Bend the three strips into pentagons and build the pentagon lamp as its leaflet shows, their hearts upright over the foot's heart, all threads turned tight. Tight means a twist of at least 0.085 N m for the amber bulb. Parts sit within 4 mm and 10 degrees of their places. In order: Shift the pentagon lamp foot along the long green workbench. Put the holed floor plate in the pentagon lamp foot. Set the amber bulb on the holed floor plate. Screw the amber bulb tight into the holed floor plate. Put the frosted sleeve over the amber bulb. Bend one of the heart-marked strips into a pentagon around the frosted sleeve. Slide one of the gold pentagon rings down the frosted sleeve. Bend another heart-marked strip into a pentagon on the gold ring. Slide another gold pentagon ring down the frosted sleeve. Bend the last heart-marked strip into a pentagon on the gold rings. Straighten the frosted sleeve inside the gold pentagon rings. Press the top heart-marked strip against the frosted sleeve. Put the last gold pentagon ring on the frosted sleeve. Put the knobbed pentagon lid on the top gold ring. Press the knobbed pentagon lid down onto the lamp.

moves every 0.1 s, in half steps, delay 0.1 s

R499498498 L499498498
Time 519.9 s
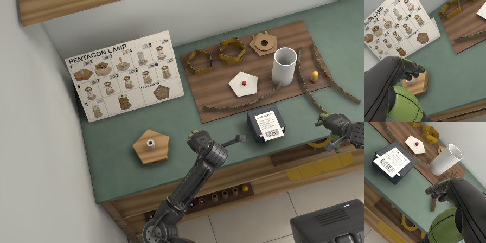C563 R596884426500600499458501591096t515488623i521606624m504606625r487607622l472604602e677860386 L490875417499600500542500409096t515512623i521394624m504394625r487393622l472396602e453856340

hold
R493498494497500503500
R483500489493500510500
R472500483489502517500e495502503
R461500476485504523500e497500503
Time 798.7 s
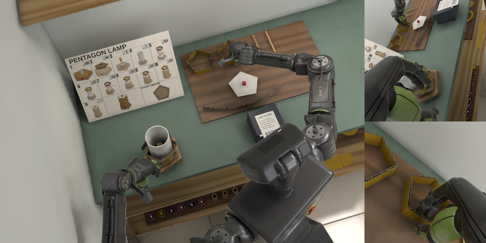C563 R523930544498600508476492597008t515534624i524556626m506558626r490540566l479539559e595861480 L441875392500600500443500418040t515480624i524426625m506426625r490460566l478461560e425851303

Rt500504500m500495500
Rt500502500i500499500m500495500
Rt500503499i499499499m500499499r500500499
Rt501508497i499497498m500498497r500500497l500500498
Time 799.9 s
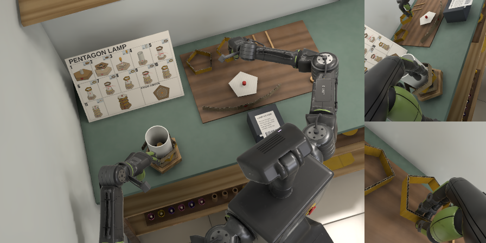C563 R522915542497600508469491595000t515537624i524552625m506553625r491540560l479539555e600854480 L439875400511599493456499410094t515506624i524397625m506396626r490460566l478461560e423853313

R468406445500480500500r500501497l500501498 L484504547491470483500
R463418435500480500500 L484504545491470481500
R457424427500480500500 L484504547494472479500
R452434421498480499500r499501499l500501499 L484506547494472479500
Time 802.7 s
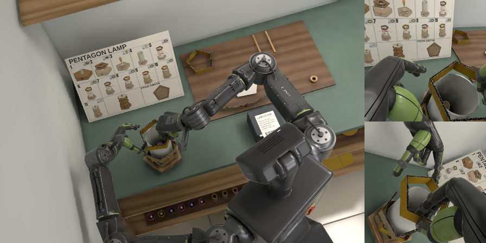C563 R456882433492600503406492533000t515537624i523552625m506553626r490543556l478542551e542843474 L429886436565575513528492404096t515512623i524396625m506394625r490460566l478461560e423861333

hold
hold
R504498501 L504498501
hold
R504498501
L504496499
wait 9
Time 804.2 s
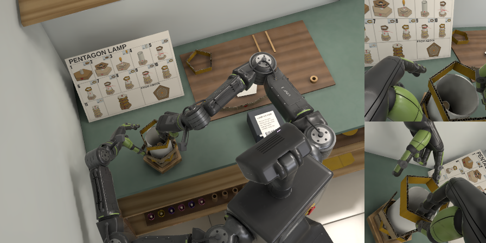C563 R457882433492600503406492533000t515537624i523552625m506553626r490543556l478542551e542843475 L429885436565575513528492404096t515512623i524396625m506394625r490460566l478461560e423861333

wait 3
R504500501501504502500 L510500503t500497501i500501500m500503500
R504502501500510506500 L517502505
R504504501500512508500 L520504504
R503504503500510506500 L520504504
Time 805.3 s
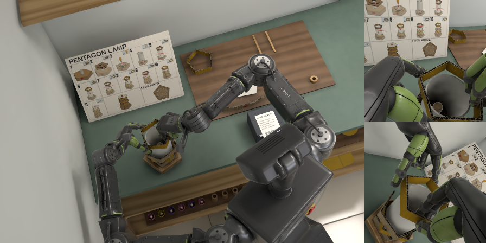C563 R456885434494600502409493541000t515537624i523551625m506553626r490543556l478542551e541845474 L436887438565575513528492404096t515509624i523401626m506396625r490460566l478461560e423862333

R499506502495500488500 L520504504
R498504501495500488500 L520502504i500495499
R500502500 Li501495498
hold
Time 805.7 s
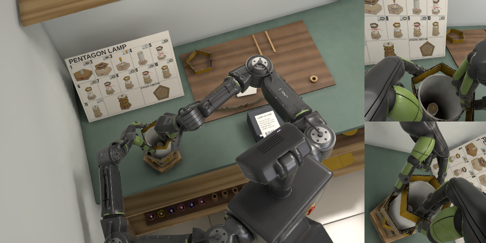C563 R456886434500600499409501542000t515537624i523551625m506553625r490543556l478542551e539845473 L438888438565575513528492404096t515509624i523397625m506396625r490460566l478461560e423862333

hold
Li500500501
Lt500493500i500508501m500506500
Lt500487500i500515501m500512500
Lt500488500m500512500
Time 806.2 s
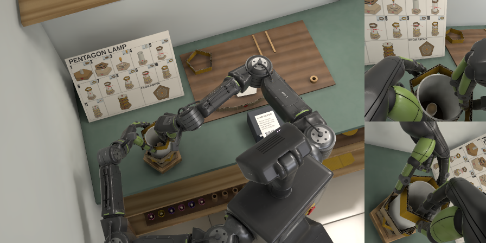C563 R456886434500600499409501542000t515537624i523551625m506553625r490543556l478542551e539845473 L438888438565575513528492404091t515506624i524400625m506400625r490460566l478461560e423862333

Lt500498501i499501501m500499500l501500499
Lt500498501r500500498l501500498
Li499501501
Lt500496501i500504500m500501500r500500498l500500498
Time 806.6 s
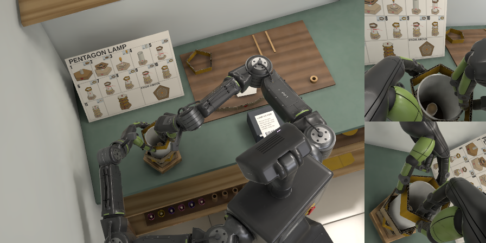C563 R456886434500600499409501542000t515537624i523551625m506553625r490543556l478542551e539845473 L438888438565575513528492404089t515505624i524400625m506402625r491460565l479461559e423862333

Lm500501500r499499498
hold
Rt501506499i500497499m500498499
Rt500502500i500499500m500499500e500496500
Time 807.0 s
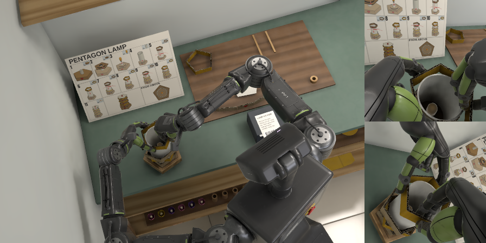C563 R456886434500600499409501542000t515537624i523551625m506553625r490543556l478542551e539845473 L438888438565575513528492404089t515505624i524401625m506403625r490459563l479461557e423862333

Rt500499500i500501500m500501500
Rt500497500i500503500m500503500
Rt500496500i500504500m500505500
Rm500504500
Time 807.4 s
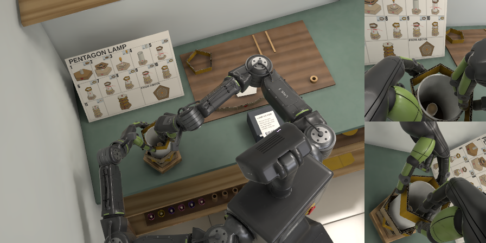C563 R456886434500600499409501542004t514535624i523553625m506555626r490543556l478542551e539844473 L438888438565575513528492404089t515505624i524401625m506403625r490459563l479461557e423862333

Rt500499500i500506500m500505500r500499502l500499501
Rt501501500r500498506l501498505
Rr500499505l500498503
Rr500499503l501498505
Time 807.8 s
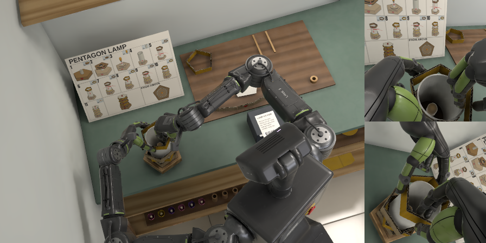C563 R456886434500600499409501542012t515533624i523559625m506560626r490541559l478541554e539844473 L438888438565575513528492404088t515505624i524401625m506403625r490459563l479461557e423862333

Rr500500502l500500503
Rr500500502l500500503 Lt502496500l500499499
R504494499t500494500i500506500m500505500r500500502l500500502 L504498499
R507476498m500506500r500500502 L504500499502500507500
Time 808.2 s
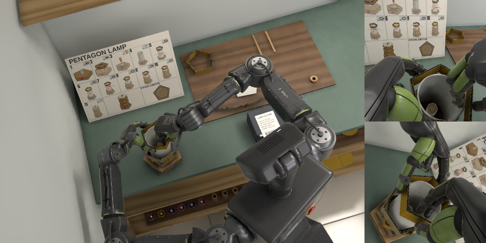C563 R456886434500600499409501542013t515533624i523561625m506562626r490541563l478540558e539844473 L438888438565575513528492404088t516505624i524401625m506403625r490459562l478460557e423862333

R514454496r500500502l501500501 L507504498504500514500
R535448487r500500502l501500501 L509502498506500516500
R553458482i500501500 L507502498506500516500
R541474489r500499501 L504500499503500511500t499496501i499504501
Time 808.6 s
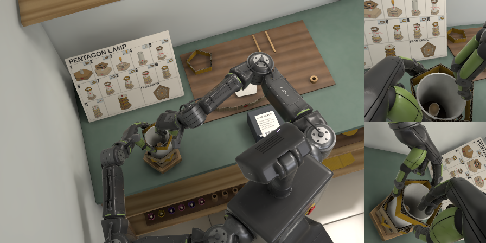C563 R461877432500600499409500541023t515528624i523566625m506567626r490541565l479539559e542839474 L439889438558580515528498404088t516505624i524401625m506403625r490459562l478460556e423862331

R516490496r500499501 L504498499
hold
hold
L500512500502500494500
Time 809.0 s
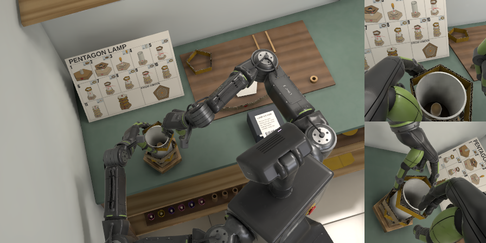C563 R464876431500600499409500542024t515528624i523566625m506567626r490540566l479539559e542839474 L439890438555582516529500404088t515505624i523401625m506403625r490459562l478460556e423861331

L498528499501498490500
L498546499500498492500
L502556501
L504548501
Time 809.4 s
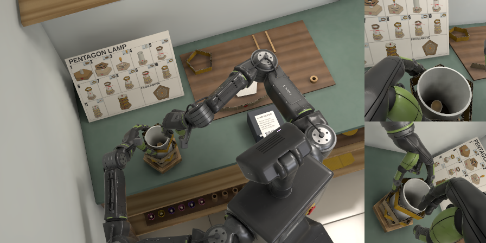C563 R464876431500600499409501542024t515528624i523566625m506567626r490540566l479539559e542839474 L438899438559579517529498404088t515505624i523401625m506403625r490459562l478460556e424867331

L502530501
hold
L502502499
hold
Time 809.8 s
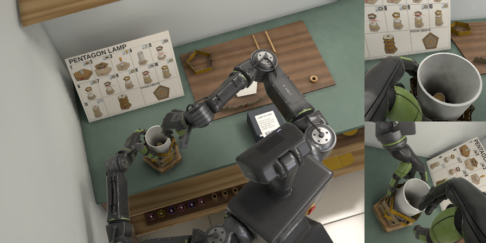C563 R464876431500600499409501542024t515528624i523566625m506567626r490540566l479539559e542839474 L438903438559579517529499404088t515505624i523401625m506402625r490459562l478460556e425869331

hold
R532504524499510502500e531494513 L502498501
R562510550501520502500e562504529 L501498502t500497501i500503501
R578512561501524502500e578512533 L505496504t500499500i500501500
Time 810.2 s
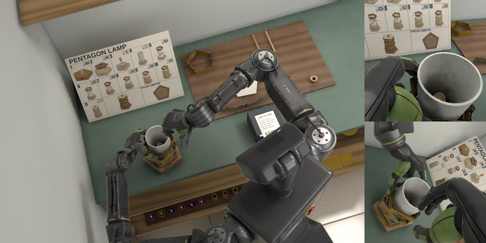C563 R468877435500600500411500546024t515528624i523566625m506567626r490540566l479539559e549839477 L438904438559579517529499404088t515505624i523401625m507402625r490459562l478460556e425870331

R581516564501524502500e583510529 Lt500501500i500499500m500499500
R579520563501524502500 Lt500503500i500497500m500496500
R578522561502524501500 L499496498t500501500i500499500m500499500
R577524563504526501500 L483486493t500503500i500497500m500497500
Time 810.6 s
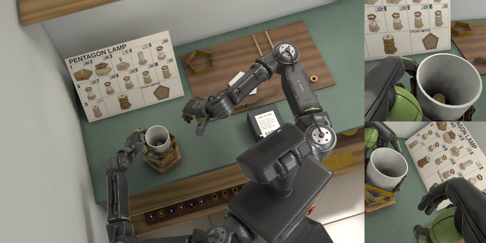C563 R485881449497600501421497562024t515528624i523566625m506567626r490540566l479539559e568842483 L438903439559579517529499404093t515507624i524398625m507400625r490459562l478460556e425869331

R579526563504526501500 L468476488m500497500r500500502l500500501
R578530561502524501500 L459468484l500500502
R578532561502524501500 L461458484499506504500r500501503e493474502
R574536559504524501500 L479432486495522511500i500501500r500500502
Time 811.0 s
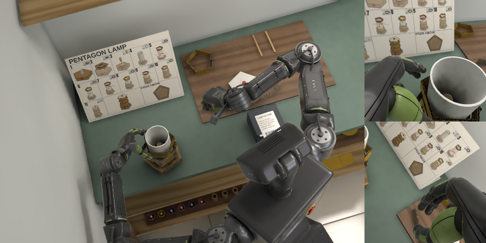C563 R502887463496600503434495575024t515528624i523566625m506567626r490540566l479539559e588847483 L431898436559579517529498404096t515509624i524396625m507397625r490459564l478460558e424866330

R574540559504526501500 L503408484492540519500r500500501
R573544557502526501500e581510480 L522402473491548524500r500500501l501501501
R571550556502524501500e574506476 L531406459492550527500
R566556551504524501500 L540416443494552527500
